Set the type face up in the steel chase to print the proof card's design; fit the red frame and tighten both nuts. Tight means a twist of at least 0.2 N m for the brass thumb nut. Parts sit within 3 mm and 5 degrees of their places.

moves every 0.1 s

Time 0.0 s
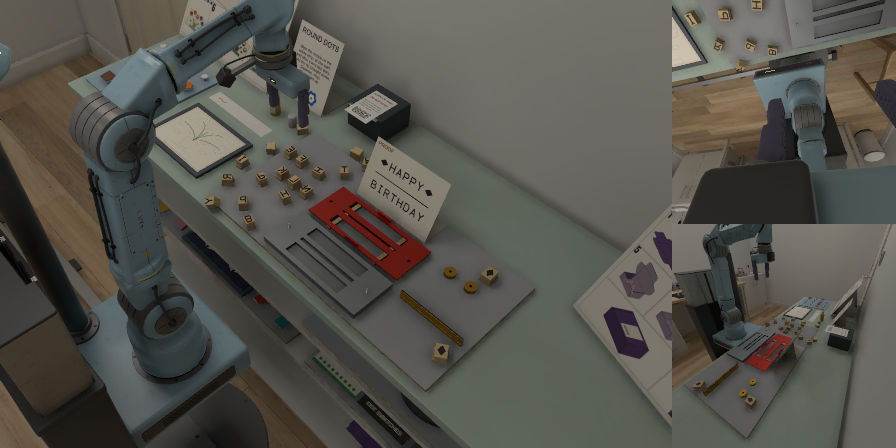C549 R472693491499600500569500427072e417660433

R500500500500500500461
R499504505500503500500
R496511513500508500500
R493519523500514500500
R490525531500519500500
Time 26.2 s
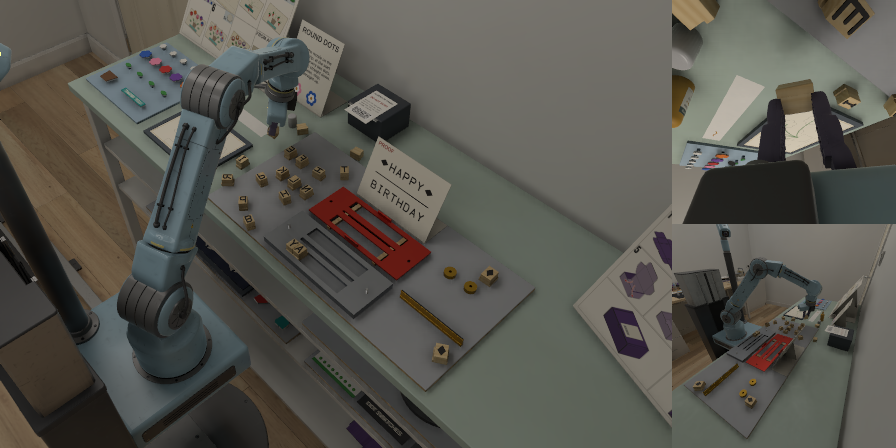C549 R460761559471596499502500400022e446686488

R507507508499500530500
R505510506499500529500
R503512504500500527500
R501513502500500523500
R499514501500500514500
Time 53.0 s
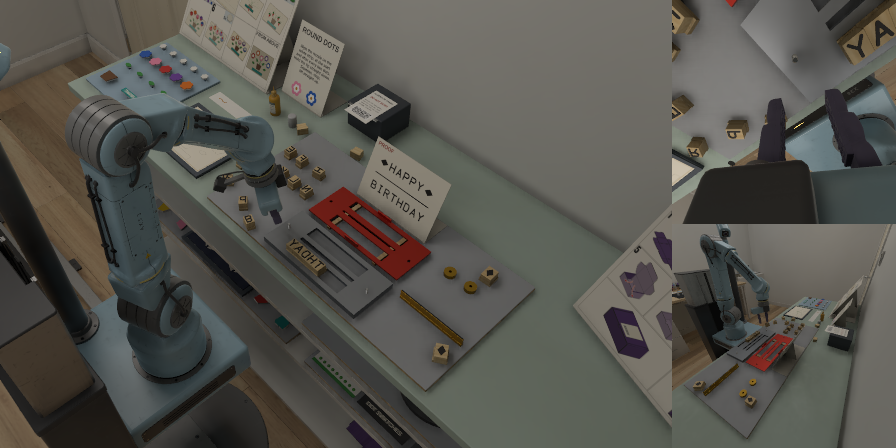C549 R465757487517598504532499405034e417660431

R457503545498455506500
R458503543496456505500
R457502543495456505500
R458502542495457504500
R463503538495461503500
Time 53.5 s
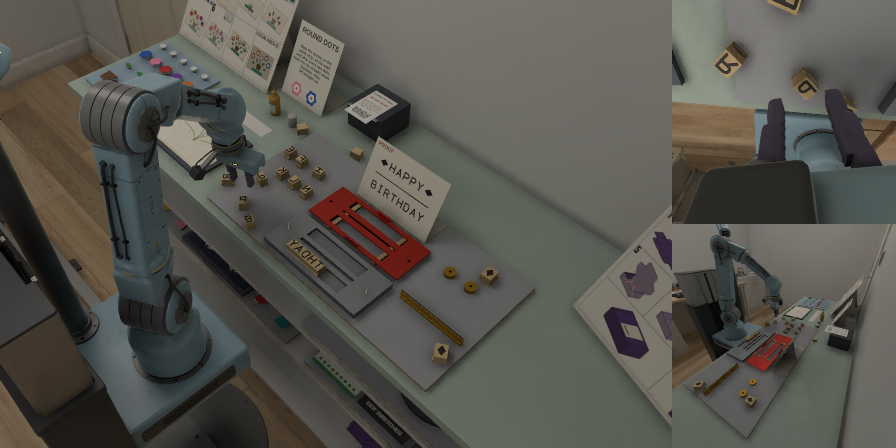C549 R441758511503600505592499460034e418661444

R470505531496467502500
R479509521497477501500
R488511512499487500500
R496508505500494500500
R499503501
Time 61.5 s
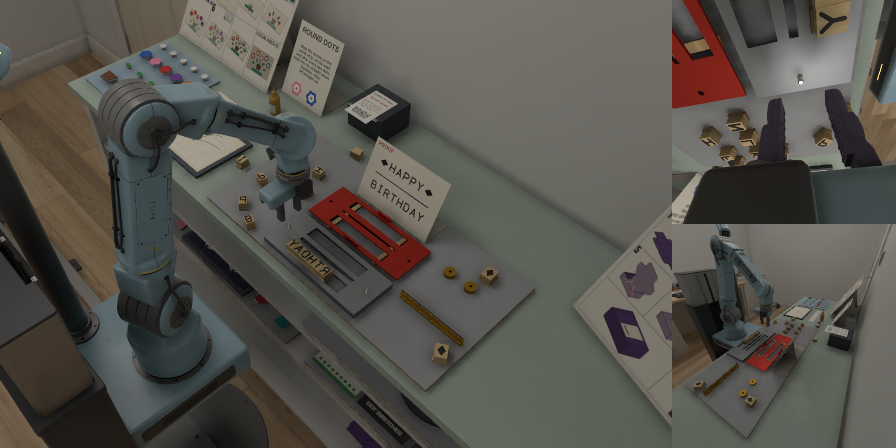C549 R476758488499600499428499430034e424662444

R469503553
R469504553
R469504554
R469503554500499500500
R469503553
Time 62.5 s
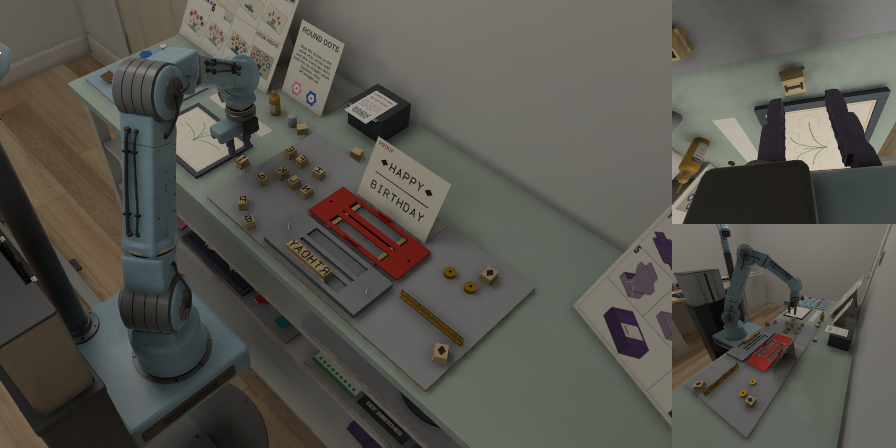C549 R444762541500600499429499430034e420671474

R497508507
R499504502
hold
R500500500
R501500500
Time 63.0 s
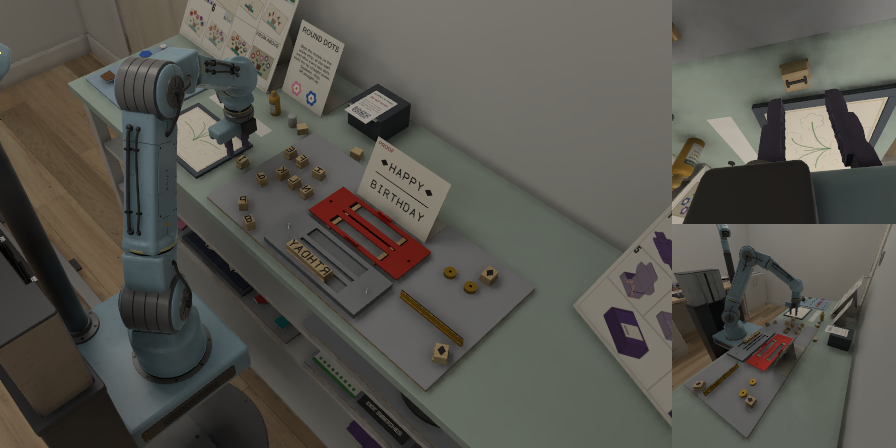C549 R444764542500600500429500429034e420672476

R502506500500497499500
R503514499500495499500
R502517499500496500500
R501515499
R499511499
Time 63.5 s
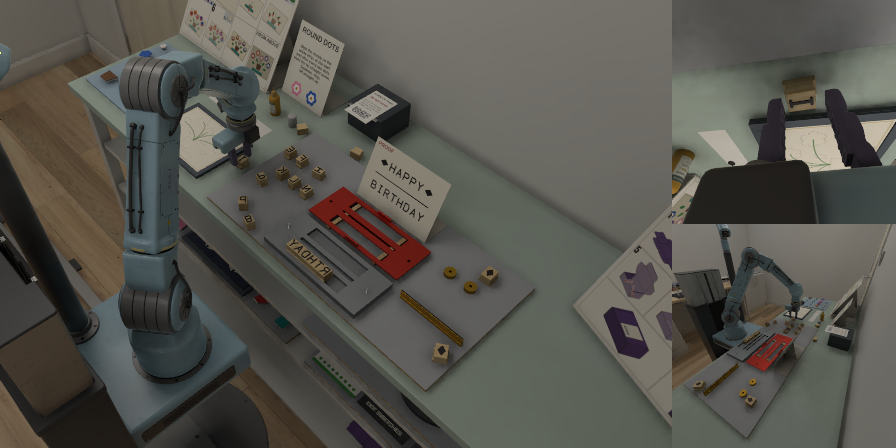C549 R444771542500600500433500426034e421674479

R499507498500500500482
R499503499
hold
hold
hold
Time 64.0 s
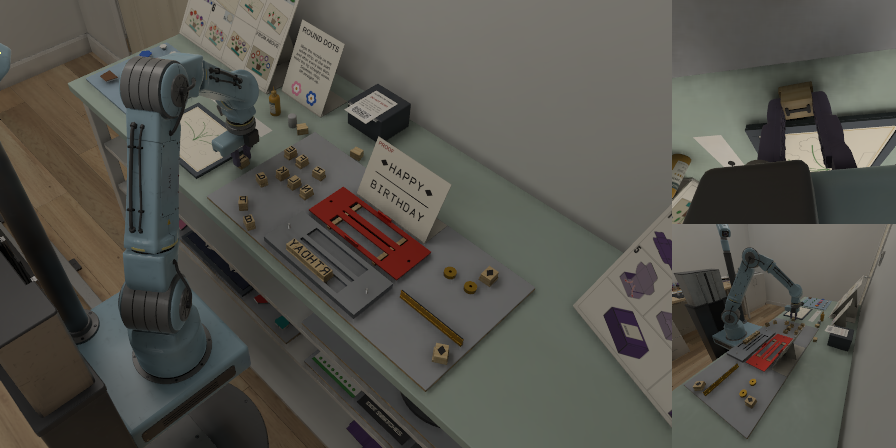C549 R444773542500600500433500426023e421674479

hold
R500499500500500500490
R500491500
R500479499
R503466495
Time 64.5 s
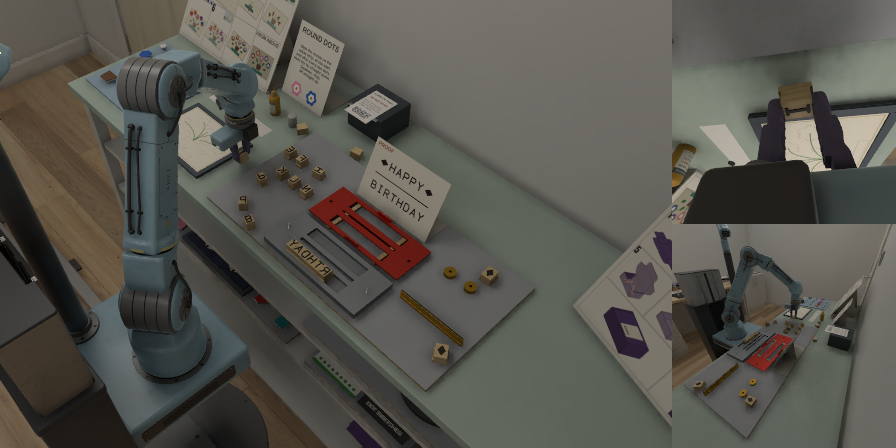C549 R444766541500600500433500426022e421673477

R507459489500501500500
R516467474
R525483459499501500500
R531495449499501500500
R532500448500501500500
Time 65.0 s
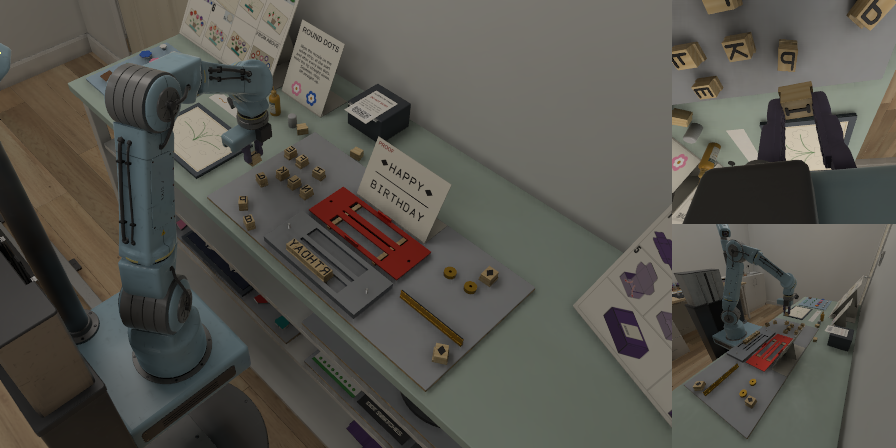C549 R456755522500600500432500427022e422666460

R532501447500502500500
R532501447
R531501448
R532501448499501500500
R532501448
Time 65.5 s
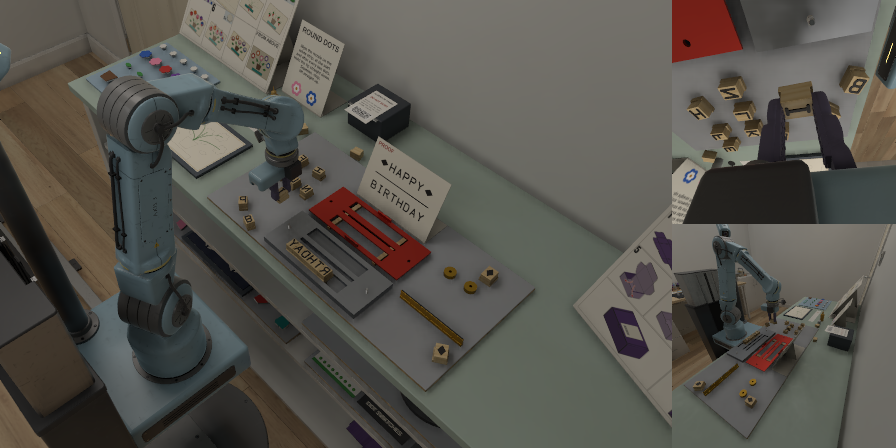C549 R473755494500600500430500428022e424662445

R532502448500501500500
R532501447500502500500
R532501447
R531501448
R532501448499501500500
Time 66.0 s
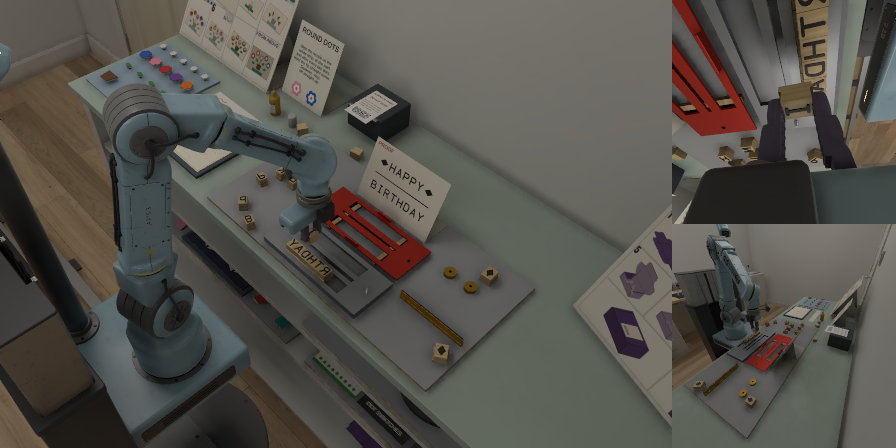C549 R490756465499600501429500430022e426661439

R529502453
R526504459499501499500
R518508471500501499500
R511512483500501500500
R505510493
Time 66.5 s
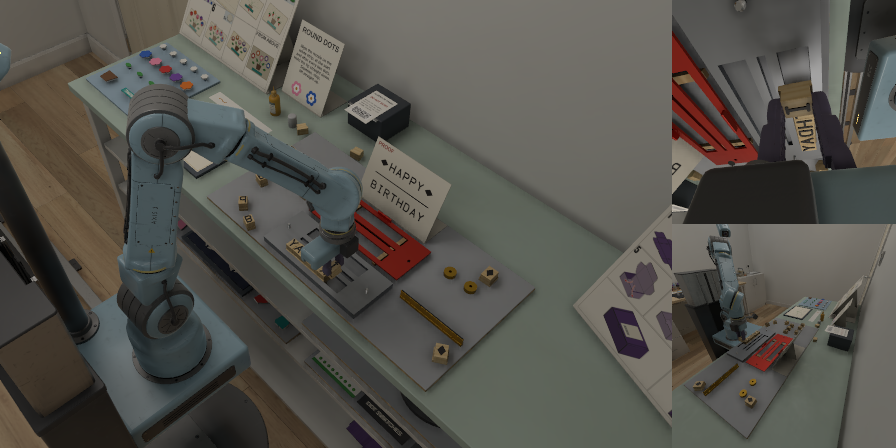C549 R501760449499600501428500431022e433663440

hold
hold
hold
R500504499497500503500
R500509498494500506500
R501511499494501505500
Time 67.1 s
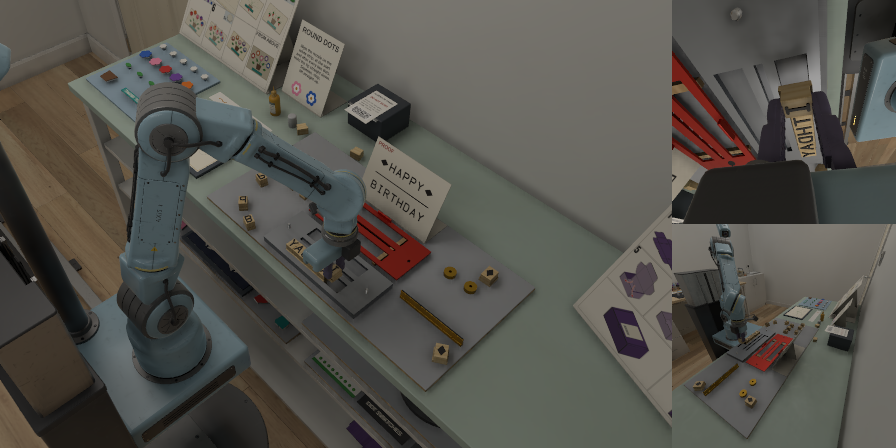C549 R501762448495600496428494431022e437664444

R500510500496501503500e510505515
R500509500498500502500
R500508501
R499505502501500500500
R499502504501500499500
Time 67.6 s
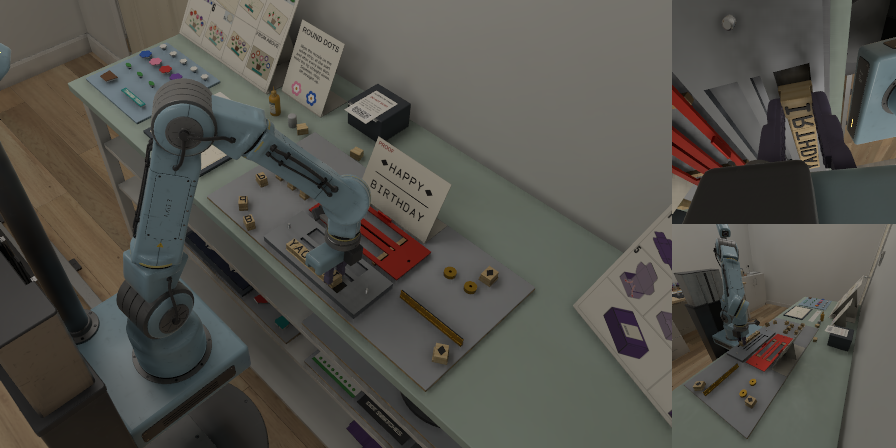C549 R501767449492599493428489432022e440666448

R498502503503500497500
R498503503505500495500
R498502502505500495500
R499502502503500496500
hold
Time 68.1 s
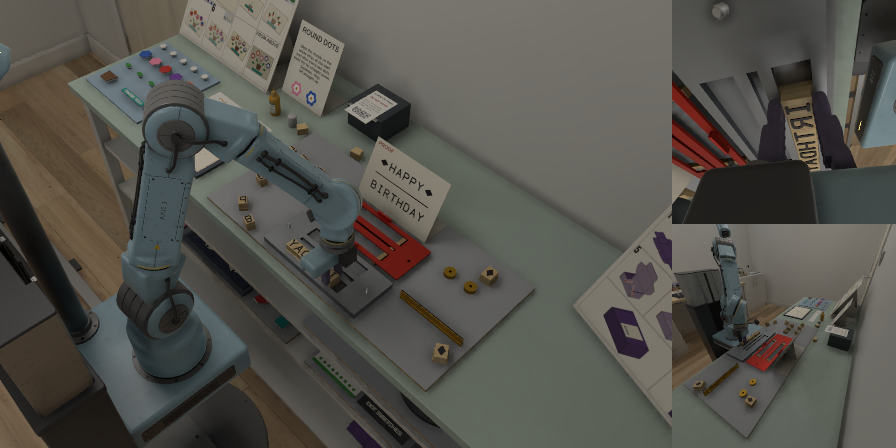C549 R500768449499600499427498431022e438664445

R500501501
hold
hold
R500501501501500500510
R500501501501500500508
hold
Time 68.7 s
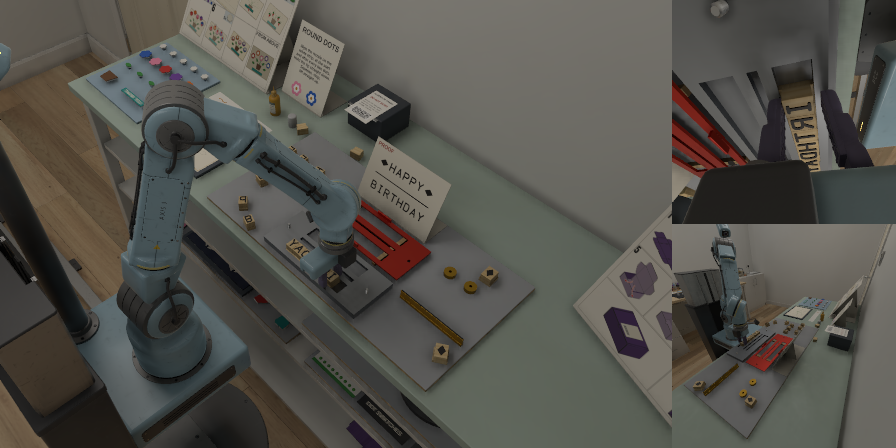C549 R500768450499600500427499431031e438664445

hold
R500498500
R501496501
R501489501500498500500
R500480501500496500500
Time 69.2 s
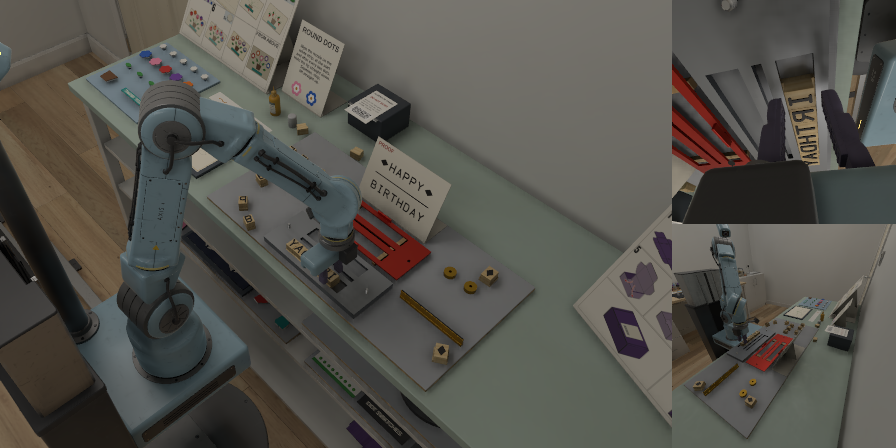C549 R500765450499600500429499430031e437664444

R490476507500490500500
R477478520500480500500
R464485531500473500503
R456495537500469500500
R452501540500468500500
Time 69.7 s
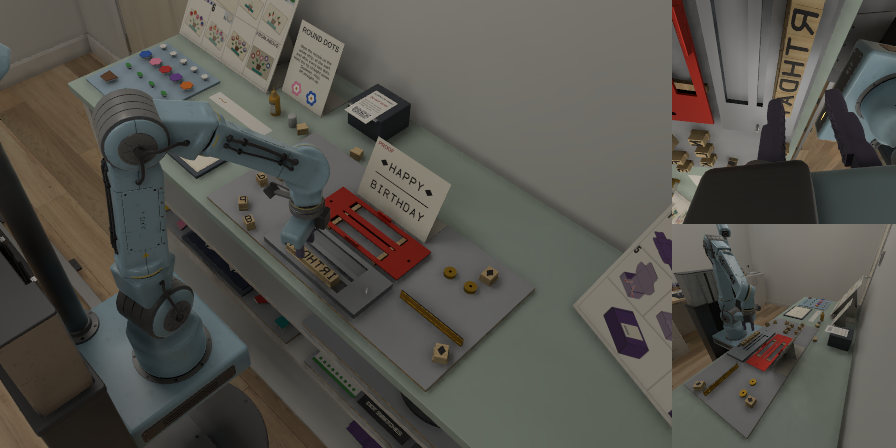C549 R483757464500600499465499406034e424661434

R451503542500467500500
R451503541500467500500
R451503541500468500500
R453503539501470500500
R458504535501472501500
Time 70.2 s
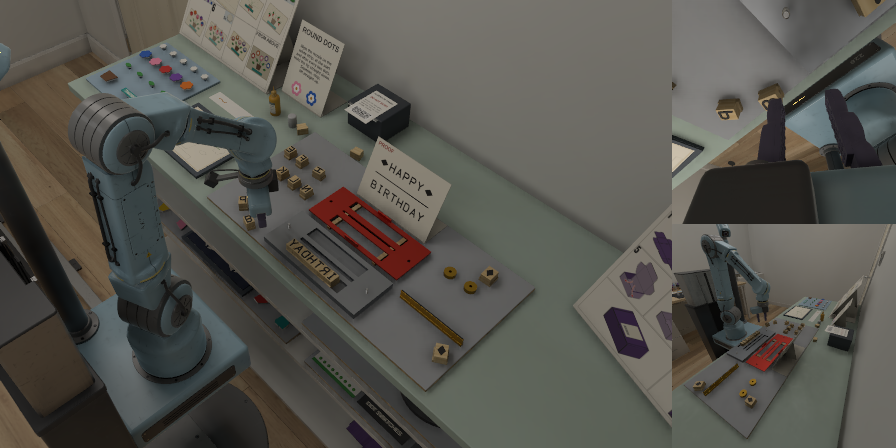C549 R457759485501600500524499403034e417660431

R469506526501478501500
R480511517500486500500
R490510509500493500500
R496506504
hold
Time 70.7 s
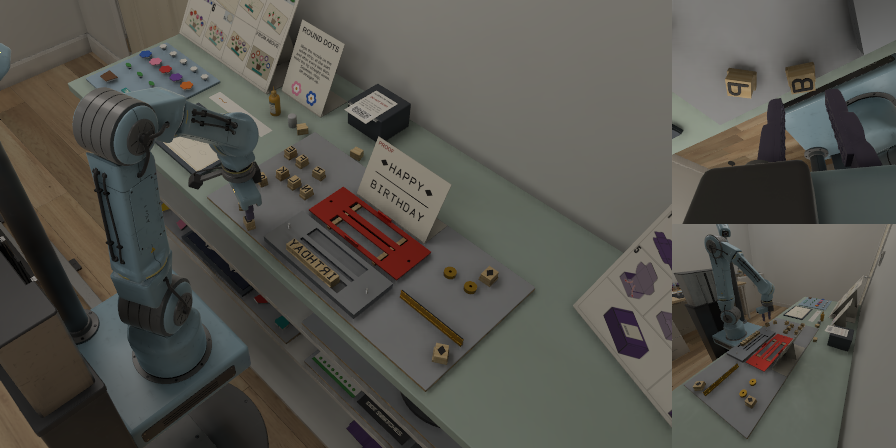C549 R449762492500600500542500409034e418660436

hold
hold
R501507499
R501514498
R501517498
R501515498
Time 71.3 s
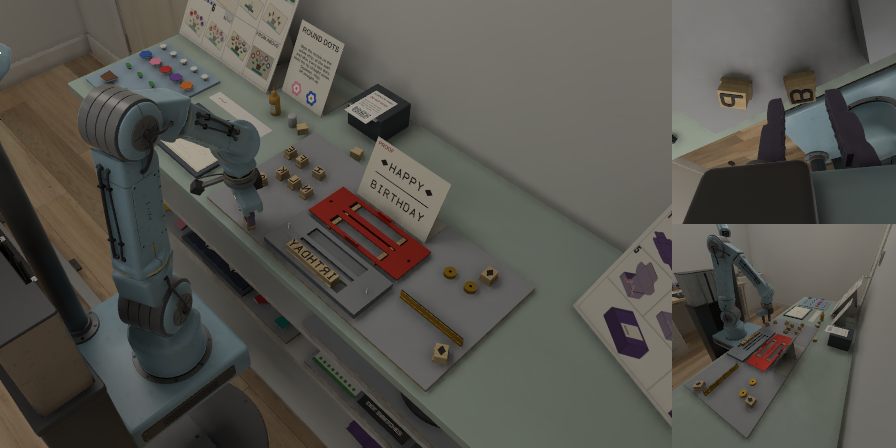C549 R449767491500600500542500409034e419661439

R501510499
R501505499500500500482
R500502499
R500501499
hold
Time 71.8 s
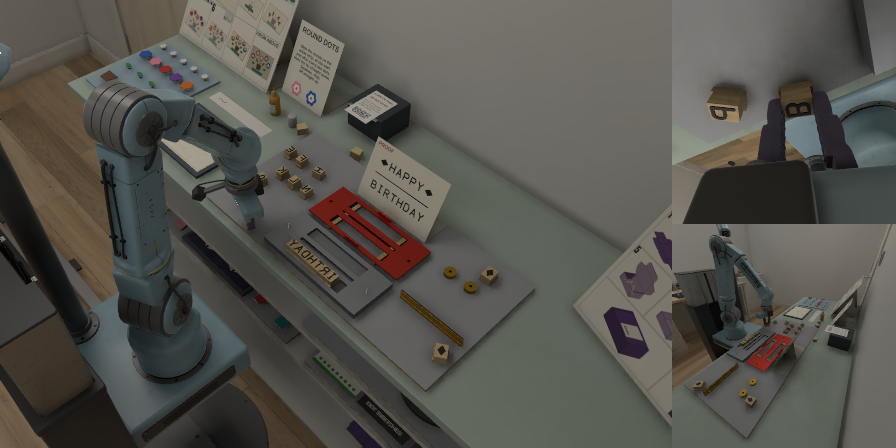C549 R450770490500600500542500409023e420661441

hold
hold
R500498500500500500490
R500489500
R501477499500496500500
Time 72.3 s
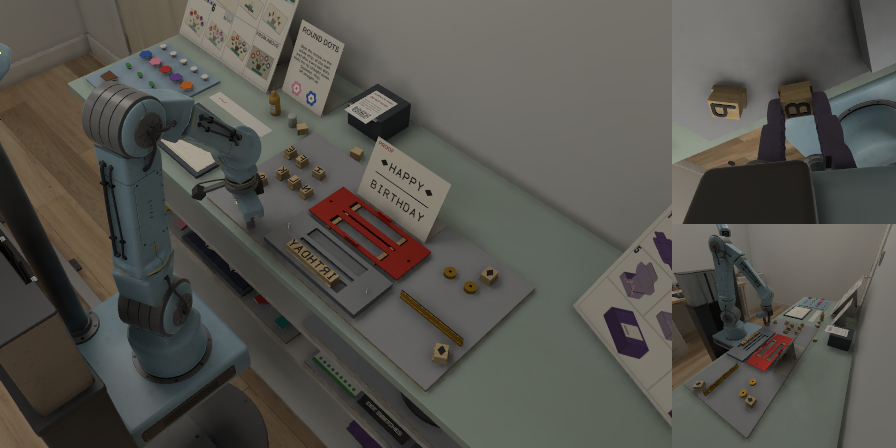C549 R450768490500600500542500409022e419661440

R508467493500483500500
R516465485500471500500
R523477476500467500500
R528492471500468500500
R532499469500468500500
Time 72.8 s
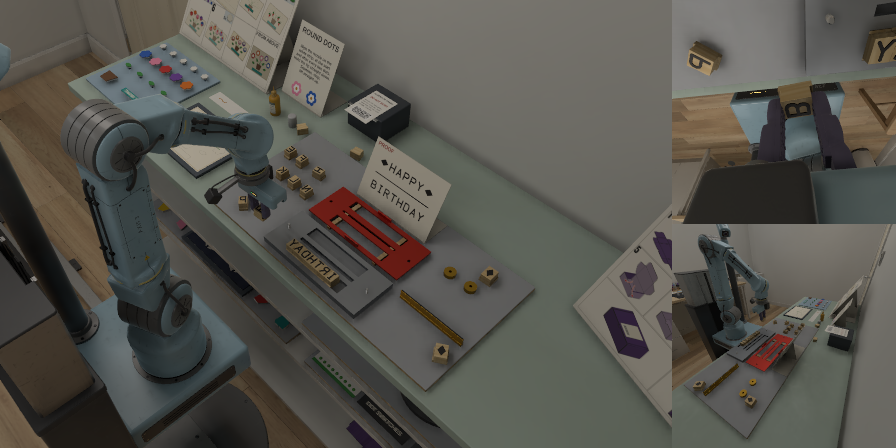C549 R459755481500600501579501439022e416660427

R532500468500468499500
R531501469499469499500
R530502470499470499500
R530502470500470499500
R530501469500470499500
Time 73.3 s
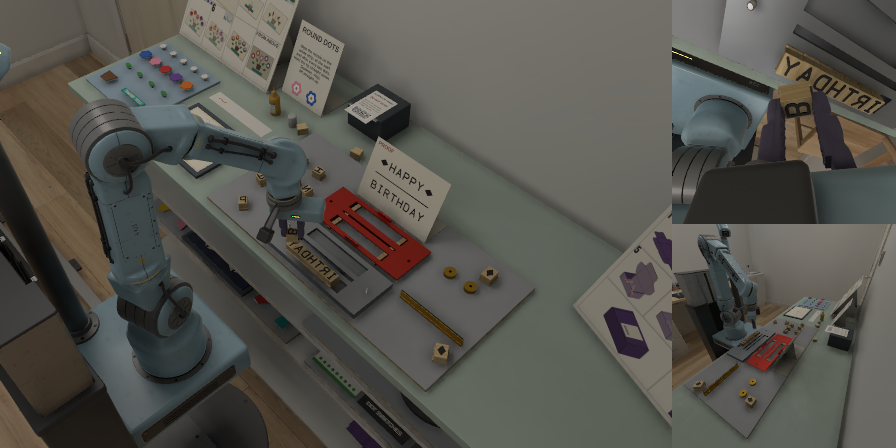C549 R476756464500600501600501492022e418660428

R529501471499471500500
R528501472499472500500
R528501472500472499500
R527502472500472499500
R527503472499471500500
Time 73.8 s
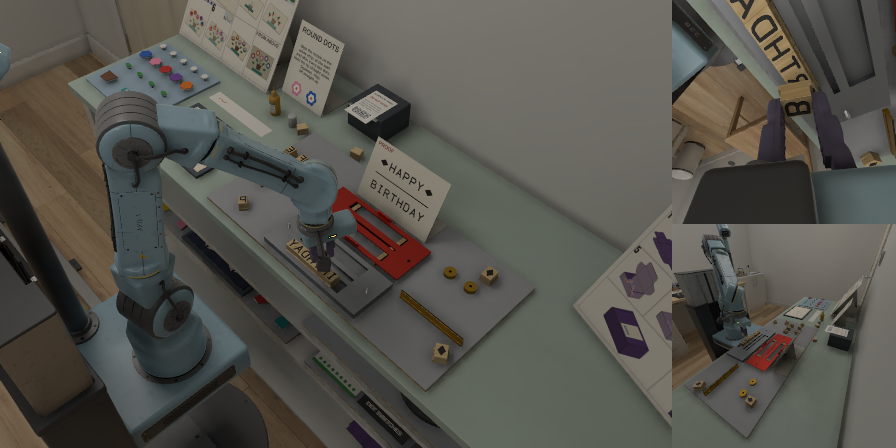C549 R492756449500600501590500544022e425661434

R525505475499474500500e520505520
R518509483500482500500
R510511491500489500500
R504507495
hold
